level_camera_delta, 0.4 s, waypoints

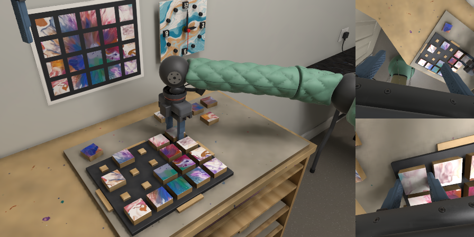R -5 560 751, 0 100 0, 60 -1 -80, 47. L -314 180 487, 0 100 0, 58 0 81, 110. Camera 611, 0 56 83, 100 -1 0

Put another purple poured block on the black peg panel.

R500507500500500500515 L500500500
